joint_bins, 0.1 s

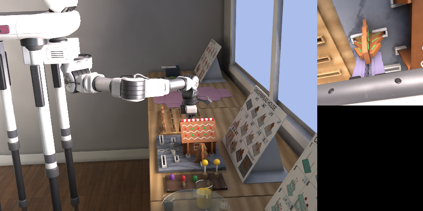R joints 50 93 -97 104 -88 81 53, 738 17 865, 0 1 -100, 2 -100 -1, 6. Torso joints 642. Base. Camera 589 -1731 1529, 0 95 -30, 100 -1 -4

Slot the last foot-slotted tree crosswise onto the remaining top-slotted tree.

128 128 128 128 128 128 128 52 128 128 128 128
